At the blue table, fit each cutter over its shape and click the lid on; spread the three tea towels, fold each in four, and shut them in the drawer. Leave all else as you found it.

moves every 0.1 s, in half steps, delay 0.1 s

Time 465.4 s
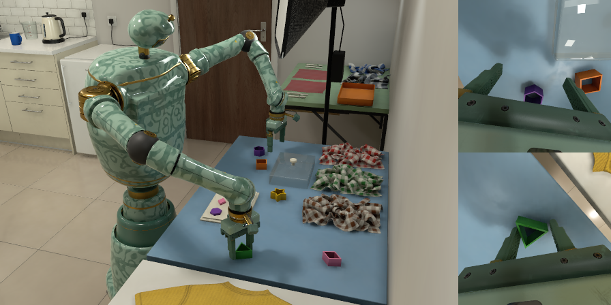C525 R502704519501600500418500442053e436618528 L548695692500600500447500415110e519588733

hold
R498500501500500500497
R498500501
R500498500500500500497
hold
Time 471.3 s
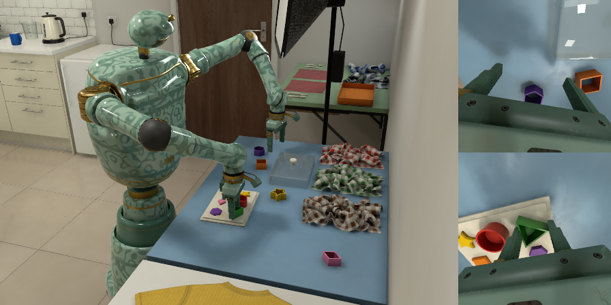C525 R499701568500600500469500405046e444611534 L548695692500600500447500415110e519588733

R498500501500500500511
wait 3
R500498500
hold
hold
R498490501 L497496497500498500500
R498480501 L493494492500496500493
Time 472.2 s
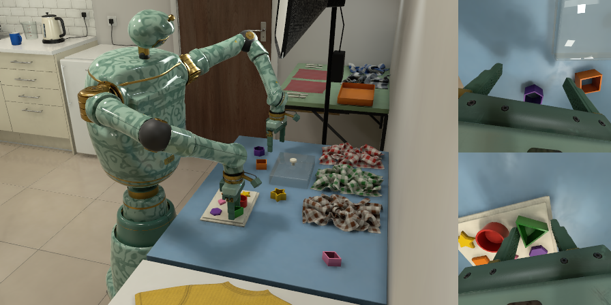C525 R499701568500600500469500405057e444611534 L548695692500600500447500415110e519588733

R500462500 L488488485500492500500
R503450501501500502503 L484482480500490500494
R516454514501506502500 L480480473499488498500
R531466527500512500500 L478480470499484498494
R548480538500518500500 L478486470498484501500
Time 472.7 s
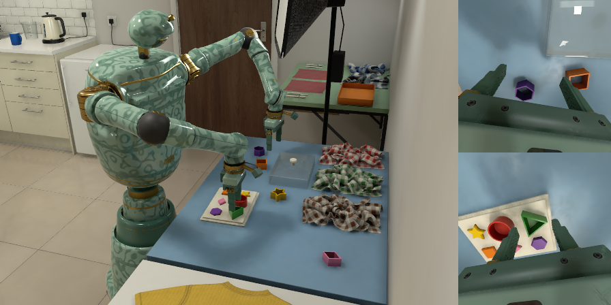C525 R500691569500600500467500406060e445606534 L545692687500600500454501411097e519584730

R557494545500522500506 L479492471499484503495
R561500550500522500500 L479498471500484500500
R561498550500522500503 L479502471500484500495
R561498550500524500500 L479504471500484500500
R563498550499524498503 L477504472500484500494
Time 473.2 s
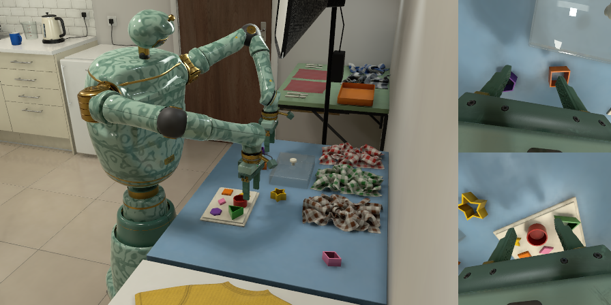C525 R516688582499600500449500414069e456608549 L539690679500600500468500405081e521580723

R563500550499522498500 L479504471498484501500
R559502547499522498500 L480504473498484501495
R545504537499516498500 L484502480500488500500e507500483
R530506523499510498500 L489500487500492500500e504506494
R521506518499506498500 L490500491500494500500e503506501
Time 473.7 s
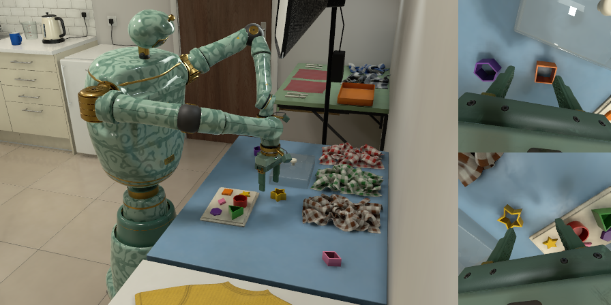C525 R531689594499600500433500426072e465614571 L534692672500600500482500402070e524578714

R528500524499504496500e505526556 L492500490500494500500e504506499
R530496525500504494500e502542559 L492502490500494500500e502506499
R514504510499506498503e497540546 L490502489500494500497
R499510496e499520522 L488500485500492500500
Re501506504 L491500486500494500500
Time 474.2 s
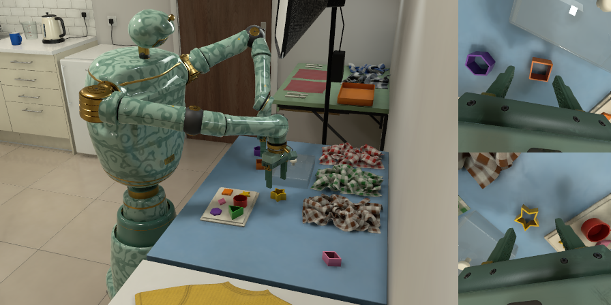C525 R537690599500600501429501430074e466622586 L531692669500600500488500401067e525580713

R500498500500500500500
hold
hold
hold
hold
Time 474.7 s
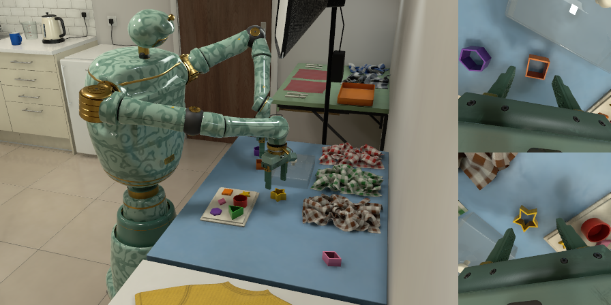C525 R537690599500600500428500430075e466622587 L530692667500600501491501400067e525580711

hold
hold
R494494494
R486488486 L497500499
R474478475 L497504497500498500500
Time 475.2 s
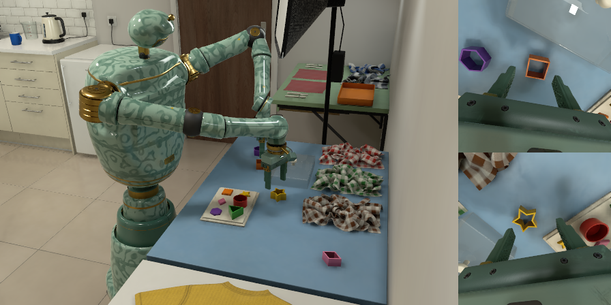C525 R536690598500600500428500430075e466622585 L530692667500600500491500400067e525580711

R464468464 L497506499500498500497
R456464454500498500500 L497506499
R449464446498498501497 L497506497
R448472438497498499500 L499508496
R450480433497498497500e457496416 L499508498
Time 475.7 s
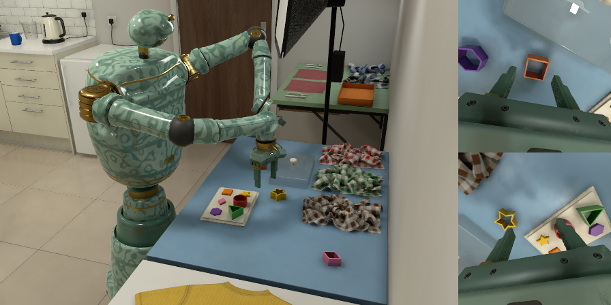C525 R525681586501600499429500429072e460619559 L530694667500600500492500400064e526581710

R453488430497500497500 L497508499498500501500
R453492428497500497500 L497508499498498501497
R453492428495498498500 L497508499
R453490428494498496496 L497506499
R455490427494500496500 L497508499
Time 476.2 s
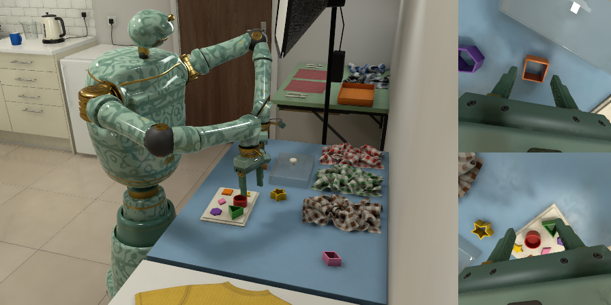C525 R512678567505600495430500428068e447617538 L530697666499600500493500400061e527583709

R455490429496500495500 L498508501
R453492430496498495500e438498452 L500508500
R453492428495498498500 L500508500
R455492427495498498500 L500508500
R455490429494498496496 L500508500
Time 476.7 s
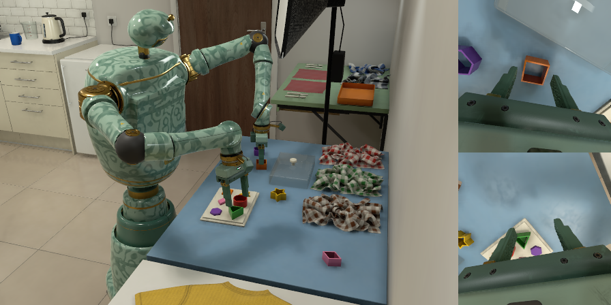C525 R500676547510599491431500428068e430615524 L529699666499600500493500400061e528584708

R453490430496500495500 L498508501
R455492429496500495500 L498508501
R455492429494498496500 L498508501
R455490429494498496497 L500508500
R455490429494500496500 L500508500
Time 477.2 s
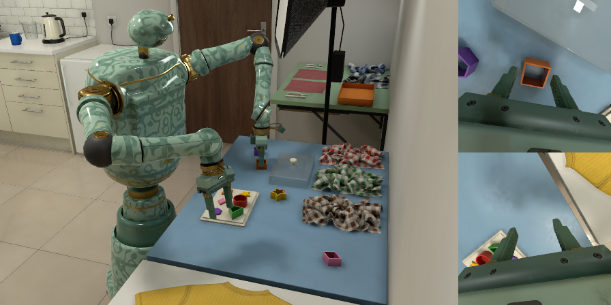C525 R487674527515598486432500427061e411613515 L529702666499600500493500400061e528586707

R456492431496500495500 L500508500
R462492441496500495500 L500506500
R470494453497500497500 L498504501
R480496469497500499500 L498504501
R488496483
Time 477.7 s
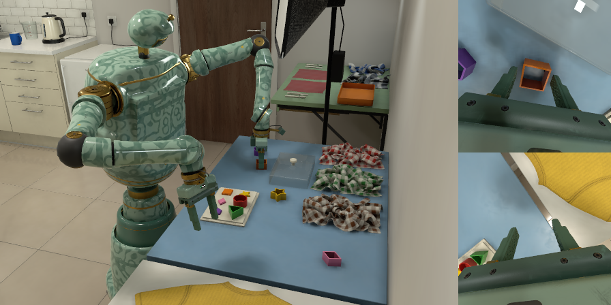C525 R477672511519597483432500426061e396611512 L529704666500600500493500400061e529588706

R495498493
hold
R498500501
hold
L500500500499500498497
hold
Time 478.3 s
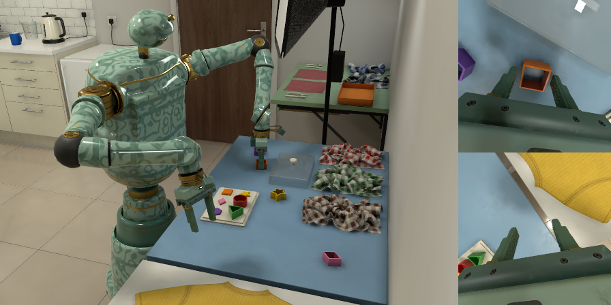C525 R476672510519597483432500426061e394611512 L529704666500600500493500400061e529588706

R500498500 L499498503500500500497
hold
L500500500500500500497
hold
L500498500500500500497
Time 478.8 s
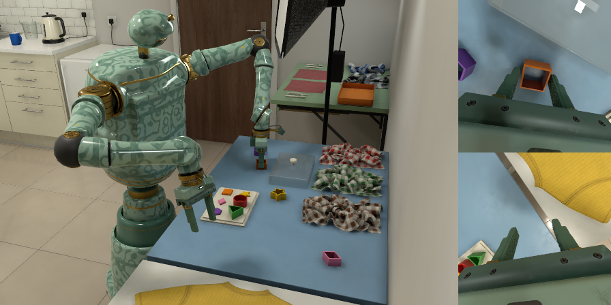C525 R476672510519597483432500426061e394611512 L529704666500600499493499400052e529588706

hold
L498500501500500500497
hold
L500498500500500500497
L500498500
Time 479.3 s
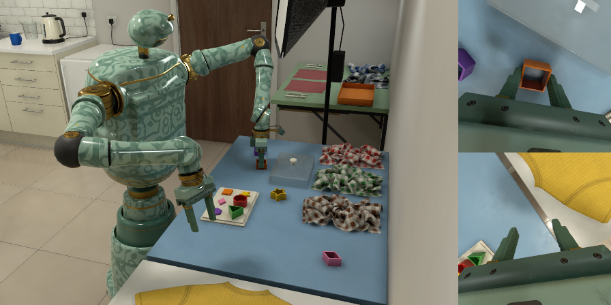C525 R476672510519597483432500426061e394611512 L529704666500600500493500400046e529588706

L500500500500500500497
hold
L498498501500500500497
hold
L498500501500500500497
L500500500
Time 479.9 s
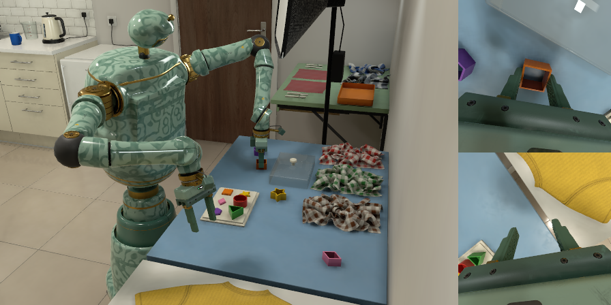C525 R476672510519597483432500426061e394611512 L529704666500600500493500400044e529588706

hold
hold
L498492501
L498482501
L501466502
L501454502e486476533
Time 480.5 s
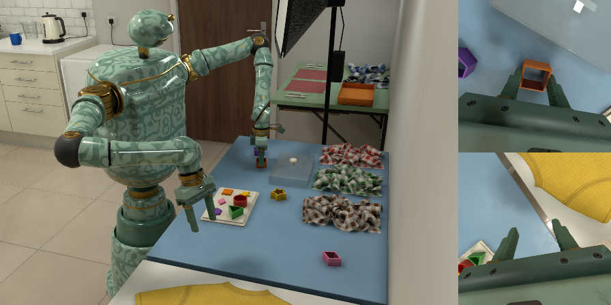C525 R476672510519597483432500426061e394611512 L529701666500600500493500400044e529586706

L498442501e482480549
L498434501e478470540
L498432501e476462528
L497434499e477462523
L500444500
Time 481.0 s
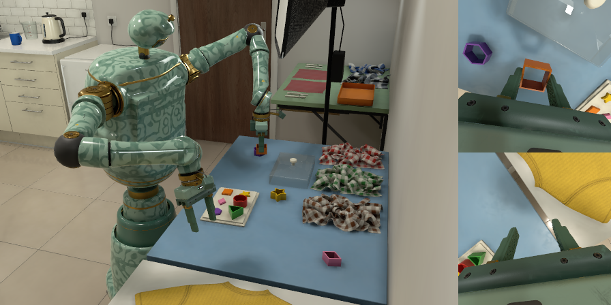C525 R476672510519597483432500426061e394611512 L529685666500600499493499400044e523578716

L501456502
L498472501
L499482498
L500492500
hold
